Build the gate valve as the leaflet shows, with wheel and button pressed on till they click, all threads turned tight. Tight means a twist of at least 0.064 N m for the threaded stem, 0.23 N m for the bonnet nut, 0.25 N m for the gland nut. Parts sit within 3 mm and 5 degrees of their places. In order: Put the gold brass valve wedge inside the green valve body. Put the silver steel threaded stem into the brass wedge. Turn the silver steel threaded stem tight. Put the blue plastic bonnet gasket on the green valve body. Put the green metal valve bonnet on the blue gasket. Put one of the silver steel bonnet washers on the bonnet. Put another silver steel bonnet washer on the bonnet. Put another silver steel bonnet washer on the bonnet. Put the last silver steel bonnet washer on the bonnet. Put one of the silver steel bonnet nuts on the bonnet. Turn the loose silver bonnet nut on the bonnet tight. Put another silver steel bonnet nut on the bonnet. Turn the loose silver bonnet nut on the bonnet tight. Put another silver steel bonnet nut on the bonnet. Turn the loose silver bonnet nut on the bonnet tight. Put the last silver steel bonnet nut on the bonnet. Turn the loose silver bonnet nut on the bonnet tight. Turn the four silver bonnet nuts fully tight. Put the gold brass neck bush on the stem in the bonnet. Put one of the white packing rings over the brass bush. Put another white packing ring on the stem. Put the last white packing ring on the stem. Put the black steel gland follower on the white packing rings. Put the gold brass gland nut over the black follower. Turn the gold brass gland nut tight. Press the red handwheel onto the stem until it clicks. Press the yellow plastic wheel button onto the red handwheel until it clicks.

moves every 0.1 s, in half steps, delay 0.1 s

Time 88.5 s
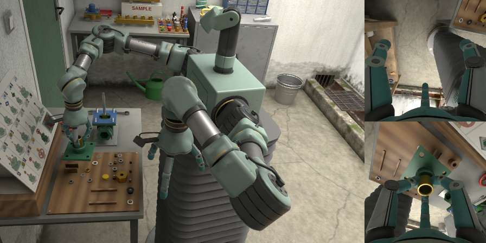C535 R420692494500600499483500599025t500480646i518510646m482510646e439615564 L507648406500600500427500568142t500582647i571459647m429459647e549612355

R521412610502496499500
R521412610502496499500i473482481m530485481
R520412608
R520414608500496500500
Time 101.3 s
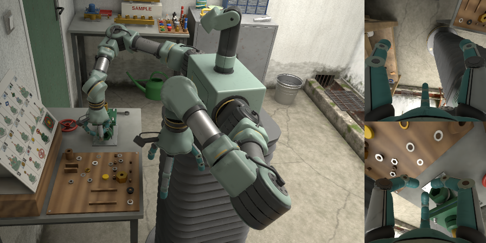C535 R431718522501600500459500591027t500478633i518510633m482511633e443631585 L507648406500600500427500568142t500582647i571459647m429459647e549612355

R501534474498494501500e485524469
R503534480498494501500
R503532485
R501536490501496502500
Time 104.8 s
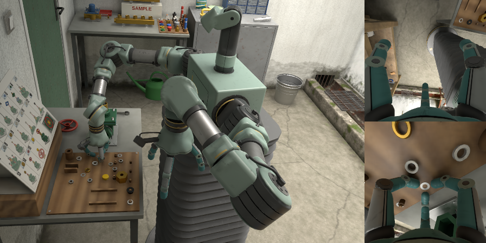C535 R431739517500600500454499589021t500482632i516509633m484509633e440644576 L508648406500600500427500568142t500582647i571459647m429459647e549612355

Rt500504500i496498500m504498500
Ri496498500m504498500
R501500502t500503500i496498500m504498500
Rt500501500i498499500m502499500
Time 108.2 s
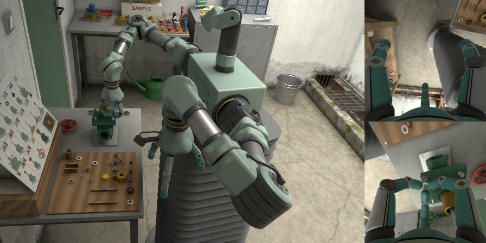C535 R441708550500600500422500562014t500485632i513507632m487507632e464625613 L507648407500600500427500568142t500582647i571459647m429459647e549612355

R500500500500500500500
hold
hold
hold
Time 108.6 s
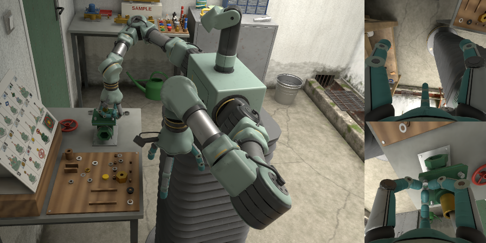C535 R441708550500600500422501562014t500485632i513507632m487507632e463625613 L508648407500600500427500568142t500582647i571459647m429459647e549612355

R502500499
R502502499
R502506499
R503508501
R503510501
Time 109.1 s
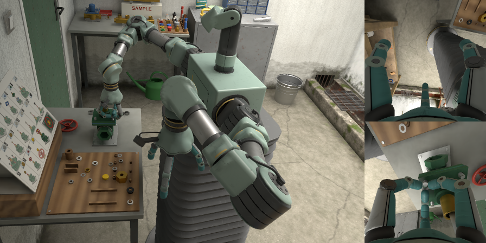C535 R441709550500600500422500562014t500485632i513507632m487507632e463626613 L507648407500600500427500568142t500582647i571459647m429459647e549612355

R501510502
R500510500
R500510500
hold
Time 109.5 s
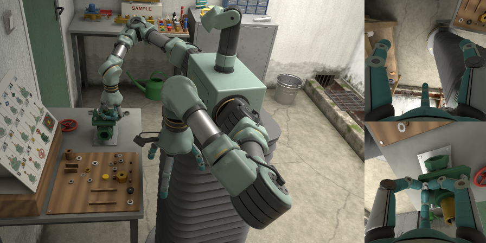C535 R441711550500600500422501562014t500485632i513507632m487507632e463627612 L507648407500600500427500568142t500582647i571459647m429459647e549612355

R503502501
hold
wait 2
Rt500502499i496499498m503498498
Rt500501499i499500499m501499499
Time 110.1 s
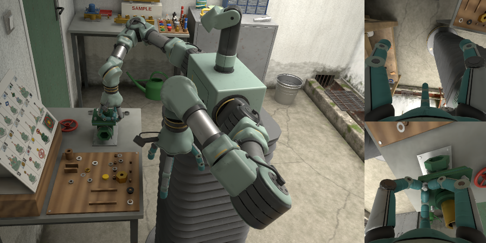C535 R441712550500600500422500562014t500485632i513507632m487507632e462627612 L507648407500600500427500568142t500582647i571459647m429459647e549612355

Rt500499500i501500500m499500500
Rt500498500i502501500m498501500
Rt500496500i504502500m497502500
Rt500496500m496503500
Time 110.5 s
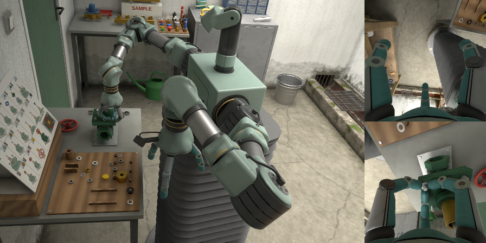C535 R441712550500600500422500562017t500483632i515508632m486508632e462627612 L507648407500600500427500568142t500582647i571459647m429459647e549612355

hold
Ri501501500
R503492501
R510466494
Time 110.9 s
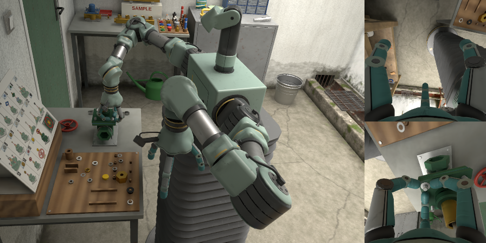C535 R441712550500600500422500562023t500481632i517509632m483510632e463627612 L507648407500600500427500568142t500582647i571459647m429459647e549612355

R519440485t500498500i502501500m499501500
R529436463500508500500
R536454443500520500500m499501500
R531486429500530500500
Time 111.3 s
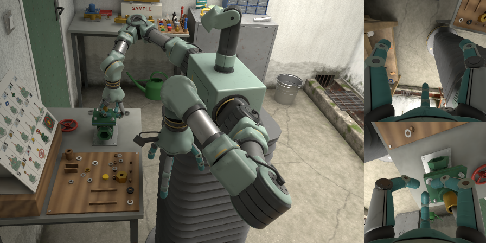C535 R445703545500600500425500566026t500479632i519510632m482511632e461623610 L508648407500600500427500568142t500582647i571459647m429459647e549612355

R521512424500538500500
R512528424500542500500e439514424
R510534423500544500500
R511534425498544501500
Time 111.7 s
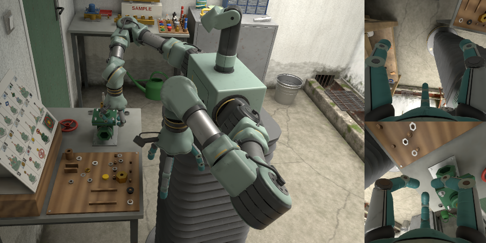C535 R448706531500600500443500582027t500479632i519511632m482511633e451625597 L507648406500600500427500568142t500582647i571459647m429459647e549612355

R511534425498544501500
R511534425498544501500
R511534425500544500500
R511532425500542500500
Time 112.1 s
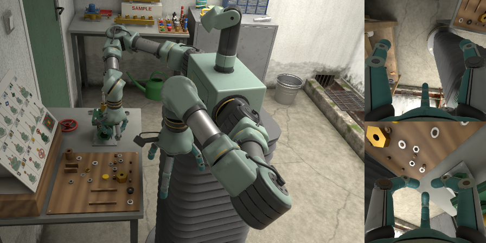C535 R450713517500600500467500594027t500479632i519511632m482511633e443632583 L508648406500600500427500568142t500582647i571459647m429459647e549612355

R509532426498542501500
R508532429498544501500
R508532433498544501500
R508532441500544500500
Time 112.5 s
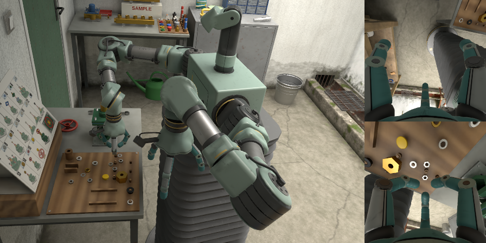C535 R451718505500600500490500600027t500479632i519511632m482511633e439638573 L507648406500600500427500568142t500582647i571459647m429459647e549612355

R507534452500540500500
R505538468500530500500
R504540482498518501500
R502528492498508501500
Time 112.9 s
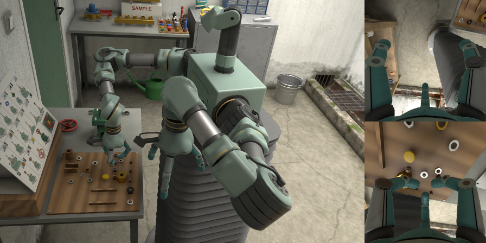C535 R452725497500600500513500599027t500479632i519511632m482511633e437645563 L508648406500600500427500568142t500582647i571459647m429459647e549612355

hold
R501502502
hold
hold
hold
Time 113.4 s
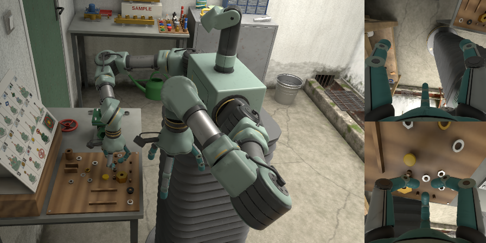C535 R452728496500600500515500599027t500479632i519511632m482511633e437649562 L508648406500600500427500568142t500582647i571459647m429459647e549612355

R502522503
R503546505
R503552505
R502536503
R502516503
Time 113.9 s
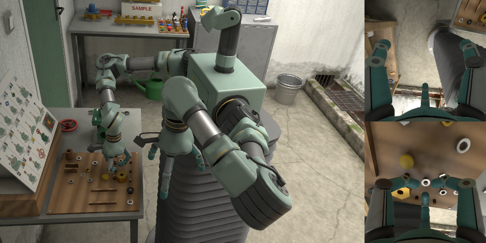C535 R452734497500600500515500599027t500479632i519510632m482511633e438653562 L508648406500600500427500568142t500582647i571459647m429459647e549612355

hold
hold
Rt500504500i496498500m503498500
Rt500505500m504497500
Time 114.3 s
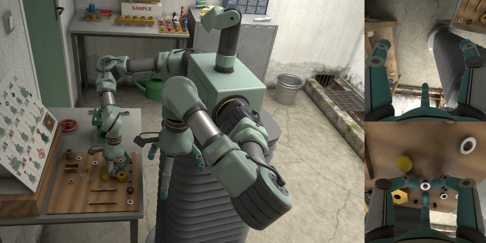C535 R452737497500600500515500599027t500479632i519510632m482511633e439654562 L508648406500600500427500568142t500582647i571459647m429459647e549612355

Ri496498500
Rt500504500i496498500m504497500
Rt500503501i496498500m504498500
Rt500503501i496498500m504498500
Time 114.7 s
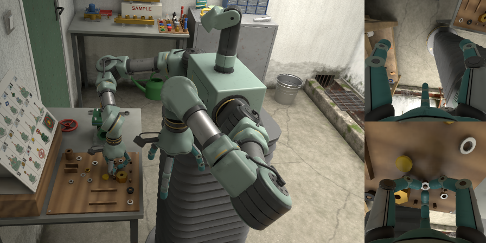C535 R452737497500600500515500599015t500485632i514508633m487507633e439654562 L508648406500600500427500568142t500582647i571459647m429459647e549612355

R501498502t500498500i500500499m505498500
Rt500500499i498498498m502499498
Rt500503497i496497496m504498496
Ri496497497m502498497
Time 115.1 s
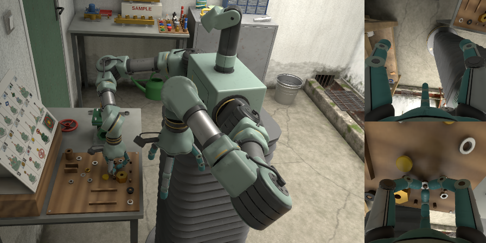C535 R452737497500600500515500599013t500484632i513507632m489507632e439654562 L508648406500600500427500568142t500582647i571459647m429459647e549612355

R501498502i495497498
R501492502m502498499
R501482502i496497498
R501464502
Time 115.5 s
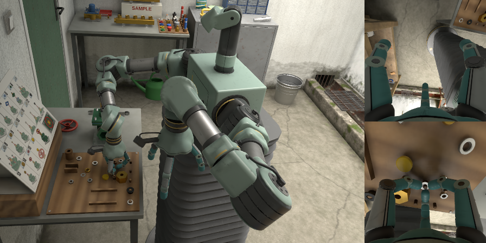C535 R452736497500600500515500599013t500484632i512507632m488507632e438654562 L508648406500600500427500568142t500582647i571459647m429459647e549612355

R504452502
R504458502
hold
Rm503497498
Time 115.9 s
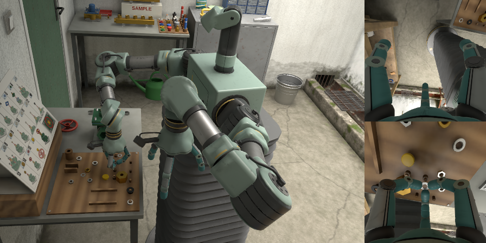C535 R452729497500600500515500599013t500484632i512507632m488507632e438650562 L508648406500600500427500568142t500582647i571459647m429459647e549612355

hold
hold
R480486525
R458472551
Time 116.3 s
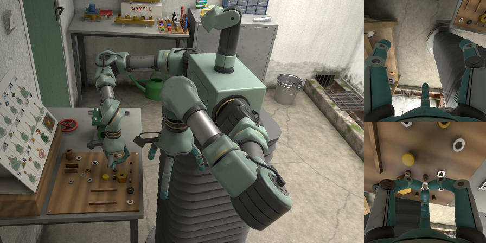C535 R451729497500600500515500599013t500484632i512507632m488507633e438649563 L508648406500600500427500568142t500582647i571459647m429459647e549612355

R434458579
R427454590
R422450594
R422450594
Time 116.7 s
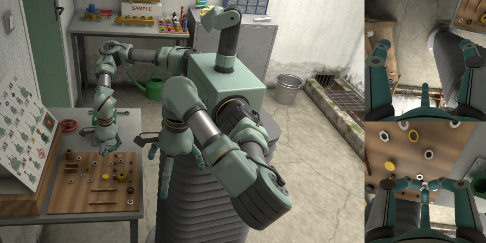C535 R438721512500600500515500599013t500484632i512507632m488507633e441641579 L508648406500600500427500568142t500582647i571459647m429459647e549612355

R422450594
R421452593
R421450593
R424450593t500505498i498496498m502496498
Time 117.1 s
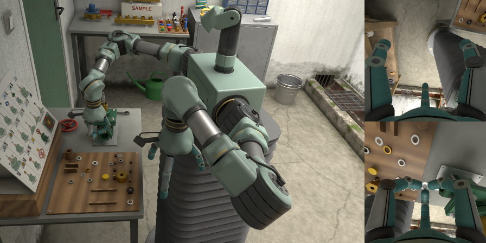C535 R424713528500600499515501599013t500484632i512507632m488507633e447634592 L508648406500600500427500568142t500582647i571459647m429459647e549612355

R425450595
R429452598
R439454603
R457458611
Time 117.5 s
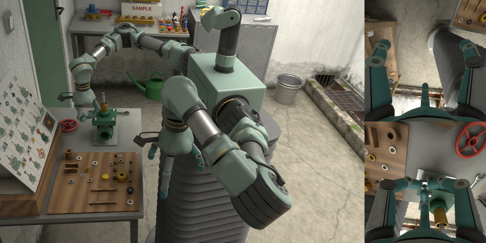C535 R412705543500600499515501599013t500485633i513506633m487505633e451630599 L507648407500600500427500568142t500582647i571459647m429459647e549612355

R491470618
R524484615t500502498i495498497m505499497
R552504588
R563520554e550506548
